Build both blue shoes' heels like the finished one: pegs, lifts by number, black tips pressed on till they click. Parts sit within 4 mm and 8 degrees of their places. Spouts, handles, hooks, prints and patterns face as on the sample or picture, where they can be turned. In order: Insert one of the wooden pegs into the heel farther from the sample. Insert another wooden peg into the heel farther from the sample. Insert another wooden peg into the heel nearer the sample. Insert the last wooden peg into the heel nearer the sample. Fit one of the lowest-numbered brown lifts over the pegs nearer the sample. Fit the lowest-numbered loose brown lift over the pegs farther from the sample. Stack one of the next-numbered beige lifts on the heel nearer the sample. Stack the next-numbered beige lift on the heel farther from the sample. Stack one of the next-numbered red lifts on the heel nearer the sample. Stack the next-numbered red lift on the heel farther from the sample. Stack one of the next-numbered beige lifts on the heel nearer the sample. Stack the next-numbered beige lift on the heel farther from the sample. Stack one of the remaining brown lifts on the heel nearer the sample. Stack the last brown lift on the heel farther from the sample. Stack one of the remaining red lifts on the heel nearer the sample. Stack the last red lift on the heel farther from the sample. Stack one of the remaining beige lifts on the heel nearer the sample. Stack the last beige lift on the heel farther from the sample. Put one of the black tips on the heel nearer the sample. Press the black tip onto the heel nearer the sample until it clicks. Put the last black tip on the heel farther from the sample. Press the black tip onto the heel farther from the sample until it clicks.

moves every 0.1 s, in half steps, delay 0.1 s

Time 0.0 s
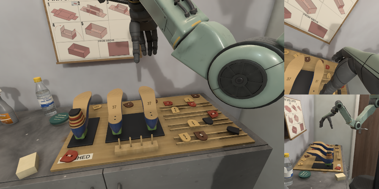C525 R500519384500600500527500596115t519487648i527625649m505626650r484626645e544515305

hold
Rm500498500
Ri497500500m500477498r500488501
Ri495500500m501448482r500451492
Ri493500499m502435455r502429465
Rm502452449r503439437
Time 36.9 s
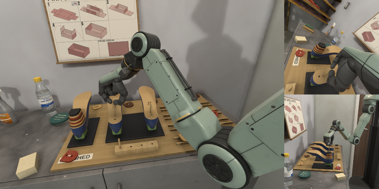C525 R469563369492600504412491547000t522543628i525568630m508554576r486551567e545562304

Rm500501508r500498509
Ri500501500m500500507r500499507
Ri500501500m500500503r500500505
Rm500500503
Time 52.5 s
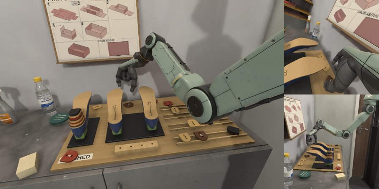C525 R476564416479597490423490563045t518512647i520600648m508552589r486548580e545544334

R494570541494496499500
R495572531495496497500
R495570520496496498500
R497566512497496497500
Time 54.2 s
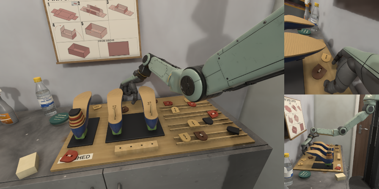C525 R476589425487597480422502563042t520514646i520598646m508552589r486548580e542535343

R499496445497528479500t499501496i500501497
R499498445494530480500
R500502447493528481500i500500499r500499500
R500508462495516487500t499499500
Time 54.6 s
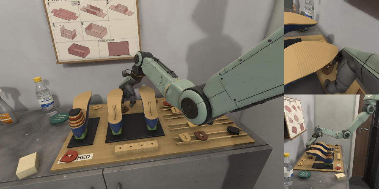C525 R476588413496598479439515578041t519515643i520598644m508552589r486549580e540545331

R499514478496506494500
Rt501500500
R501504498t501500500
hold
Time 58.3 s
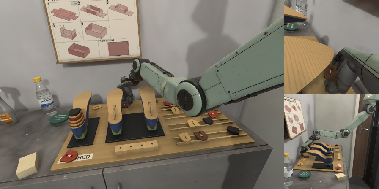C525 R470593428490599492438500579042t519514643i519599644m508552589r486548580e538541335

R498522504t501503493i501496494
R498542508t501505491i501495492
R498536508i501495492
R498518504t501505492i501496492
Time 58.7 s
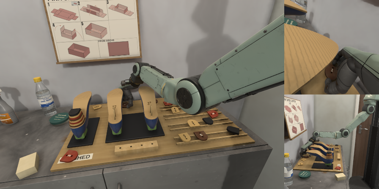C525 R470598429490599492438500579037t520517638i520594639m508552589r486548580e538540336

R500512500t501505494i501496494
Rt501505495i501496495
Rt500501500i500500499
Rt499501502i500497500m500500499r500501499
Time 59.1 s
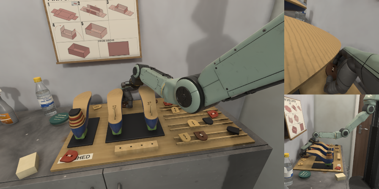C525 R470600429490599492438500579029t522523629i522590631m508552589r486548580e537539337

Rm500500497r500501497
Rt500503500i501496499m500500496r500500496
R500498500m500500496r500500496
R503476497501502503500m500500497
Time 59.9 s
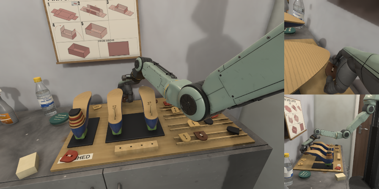C525 R471590428485599495441495580029t521523631i522589631m508553584r486549574e540543333

R509410484501518507500t500506498i501494498r500501498
R507416470500518504500t500507498m500501497r500501497
R504424453499518502500i501493498
R501438435497518501500
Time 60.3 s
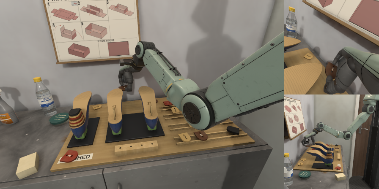C525 R473568423479598500453490588029t522523631i522589631m508553580r486551571e541547329

R498452422496516500500t500509498i501492498m500500498r500500498
R495464416495516497500
R492470413495514497500m500500497r500501498
R491474410493514497500
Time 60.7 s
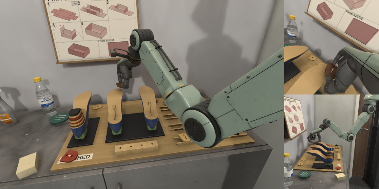C525 R473558406479598501465492593029t522523631i522589631m508553578r486551569e539552321

R490476412494514495500
R488476411494514493500
R486476410494512493500
R488482411494512495500
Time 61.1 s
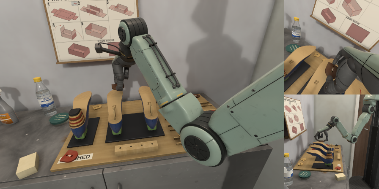C525 R471552387482598500475496597029t521523631i522589631m508554576r486552568e536556312

R489494414494514495500
R491516423496514494500
R493538439498512495500
R494552460497508497500
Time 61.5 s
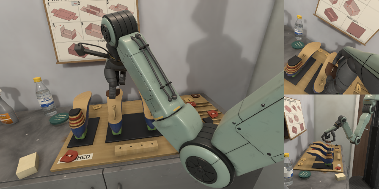C525 R470553369485599499486498599029t521523631i522589631m508554576r486552568e533558303

R497552479
R500542491
R499528497
R498514499
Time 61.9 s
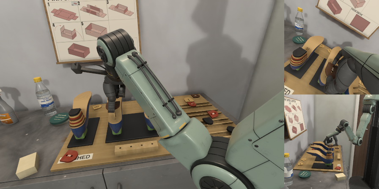C525 R469564365486599499488500599029t521523631i522589631m508554576r486552568e538562296

hold
hold
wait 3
R503502499501500503500
R503504499
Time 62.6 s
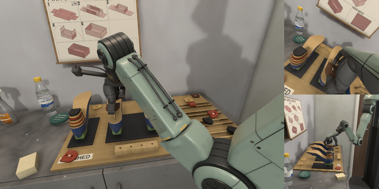C525 R469565364486599498488500599029t521523631i522589631m508554576r486552568e538562295

R503508499
R502510501
R500512500
R500512500
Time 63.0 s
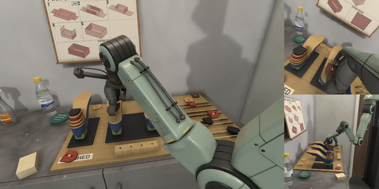C525 R469566364485599499488499599029t522523631i522589631m508554576r486552568e540563294

R500514500
R502518501
R499500502500500500500
hold
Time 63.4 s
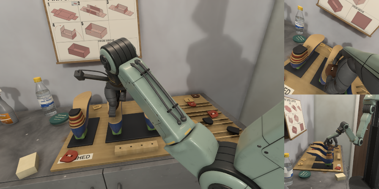C525 R469568364485599499488499599029t522523630i522589631m508554576r486552568e541564294

hold
hold
hold
hold
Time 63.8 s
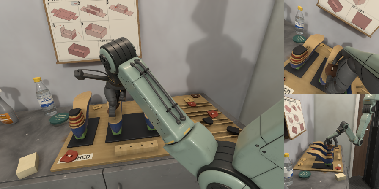C525 R469567365485599499488499599029t522524630i522590632m508554576r486552568e540563294

R506484501
R517470501
R533476504
R546490506
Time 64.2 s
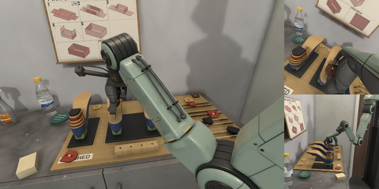C525 R471564365485599499488499599029t522524630i522590632m508554576r486552568e540563295

R542496504
R530498503
R513500501
hold
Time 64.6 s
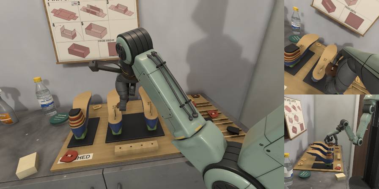C525 R479562366484599499488499599029t522524630i522590632m508554576r486552568e544564294

hold
R500500500
hold
hold
R481500498500502500500
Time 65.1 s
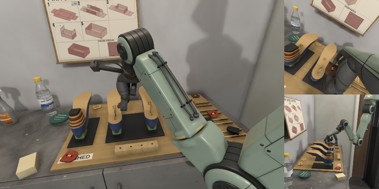C525 R480562366485599499488499599029t522524630i522590632m508554576r486552568e544564294

R462500496
R458502496500502500500
R462506496
R477508498499502502500
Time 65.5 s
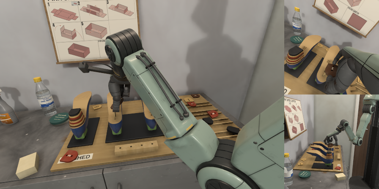C525 R473563365485599499489499599029t522524630i522590632m508554576r486552568e541563295

R489510499
hold
hold
hold
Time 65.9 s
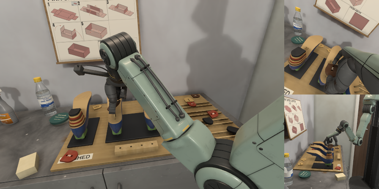C525 R470564365484599499490499600029t522524630i522590632m508554576r486552568e539563295

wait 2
R501502498498500499500
R500506496496500498500
R499510497496500498500
R500510500
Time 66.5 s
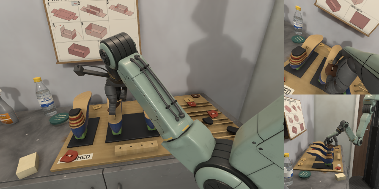C525 R470565364485599497490501600029t522524630i522590632m508554576r486552568e539563295

R502510501
R502516501
R500516500498500499500
R500512500
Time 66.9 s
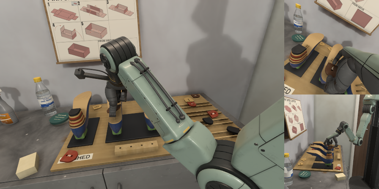C525 R470568364485599497490502599029t522524630i522590631m508554576r486552568e540563294

R500514500
R500514500
R498512499
R498510499500498500500
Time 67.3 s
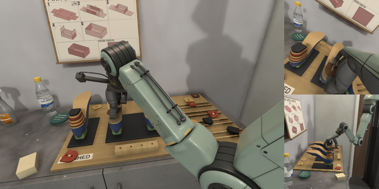C525 R470570364485599496490502599029t522524630i522590632m508554576r486552568e541564294

R500510500
R500512500
R498512499
R498510499
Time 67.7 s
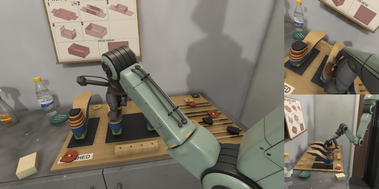C525 R470573364485599496489502599029t521524630i522590632m508554576r486552568e542564293

R500506500
hold
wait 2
R500498500t500504499i501495499
R500496500t499500500i500499500
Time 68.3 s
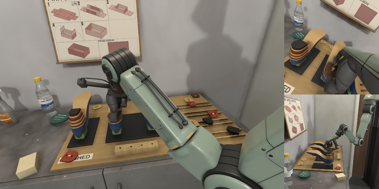C525 R470574364485599496489502599029t521524630i522590632m508554576r486552568e543564292

R500488500t500499501i500501501
R500474500500498500500t499499502i500501502
R501450503501488498500i499501503
R502428505502476496500t499497505i499503505m500499503r500499502
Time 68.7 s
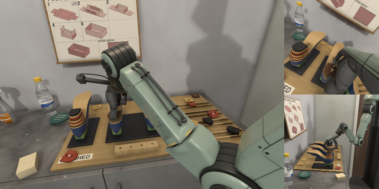C525 R470569364485599496487502599030t521523632i522591633m508554576r486552568e542564293

R507414514501470494500t498493510i498506509m500499507r500498506
R513410524501466494500t497493510i499503507m500498509r500499506
R523416537503466495500t499495507i499504506m500499508r500499507
R533430553503466493500t498499502m500500506r500499506
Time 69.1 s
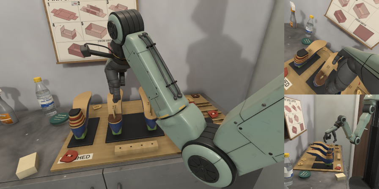C525 R472551368491599495464501593039t518516642i520596642m508552584r486550573e535559303

R542454568503464493500t500500501m500501504r500498505
R548478577503464495500t501499500m500501503
R551502581504466495500
R552518579504466495500r500500501
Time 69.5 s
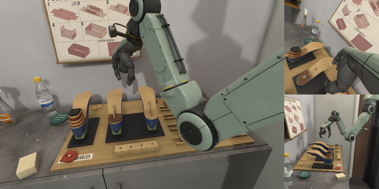C525 R480542381496600496443502582041t518515643i519598644m508552589r486548579e536552318

R551530576504464495500
R547536575506464496500
R545542574508466497500
R546546572508466497500
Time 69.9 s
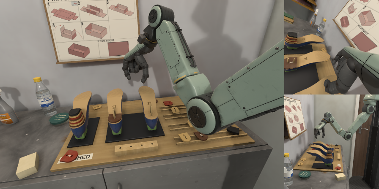C525 R492548398501600499423502563042t519514643i519598644m508552589r486548580e544549328

R545550569508466497500
R543552568508466497500
R542558566508466497500
R539560564508466497500
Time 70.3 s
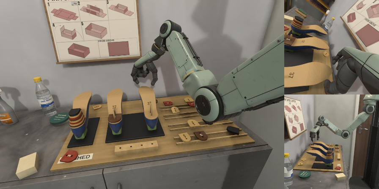C525 R503561416503600505407501537042t519514643i519598644m508552589r486548580e551546334

R536564561507466499500
R534564555507468499500
R527566546507470499500
R520564538506472501500
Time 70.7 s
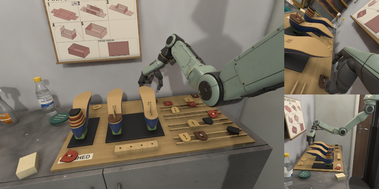C525 R511575430502599510401501513042t519514643i519598644m508552589r486548580e556540343

R514564531504474500500
R510562522504476500500
R504554515504482500500
R503540508504490502500
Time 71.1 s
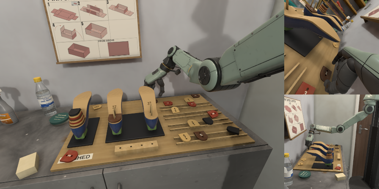C525 R514589436500599513400501493042t519514643i519598644m508552589r486548580e558531350

R501522503502496501500
R500510500
hold
hold
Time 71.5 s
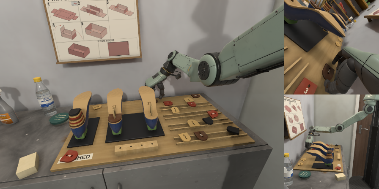C525 R514593437499599514401500490042t519514643i519598644m508552589r486548580e558528353

hold
hold
R497522501t501503494i501497495
R497540501t501505491i501495492
R497534501t501505492i501496492
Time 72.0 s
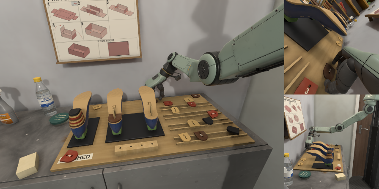C525 R513597437499599514400500490039t520516640i520596642m508552589r486548580e558527353

R499520502502500501500t501505492i501496492
Rt502505494i502494494
Ri501494496
Rt501503497i501495498
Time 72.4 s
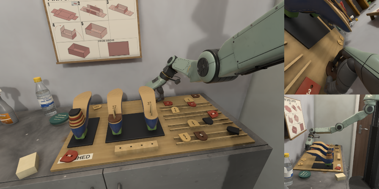C525 R513600437498599514401499490030t522522630i522591631m508552589r486548580e557526354

Rt499500502i500498500
Rt499502502i501496500m500500498r500500497
R500502500m500500496r500500496
R500502500t500503500i500497499
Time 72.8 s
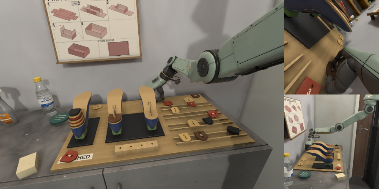C525 R513600437498599514400500490029t521523631i522589631m508553588r486548578e557526354

R500494500m500500496r500501497e499488502
R500482500e499476502
R500474500t501504499r500501498e499470502
R500478500t501505497i501496499m500500498r500500498e500478500
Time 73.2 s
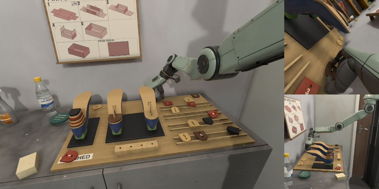C525 R513597437498599514400500490029t521523631i522589631m508553584r486549575e557524354

Rt501506497i501495498m500500498r500500498
Ri501494498m500500497r500500498
Ri501493498r500501498
Rt500507498m500501497r500501498
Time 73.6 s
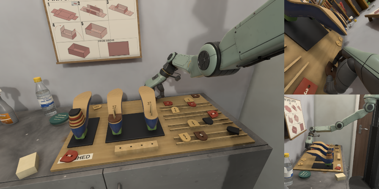C525 R513596437498599514400500490029t522523630i522589631m508553581r486550572e557521354

Rt500508498i501492498r500501498
R501492498500502500500
R499476497500510500500t500509497i501491497m500500498r500501498
R500462496498516499500
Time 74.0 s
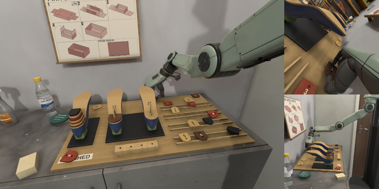C525 R513595437498599514400500491029t522523630i522589631m508554579r486551570e558522354

R501454494498518499500
R498450490500522500500m500501498r500500498
R497448488500524500500
R497446483500526500500
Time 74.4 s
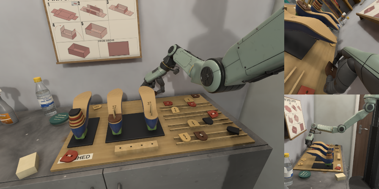C525 R513584435501599514400500507029t522523630i522589631m508554576r486551568e558531347

R497444483500526500500
R496444476500528500500
R496444465498530499500
R496444456498532499500
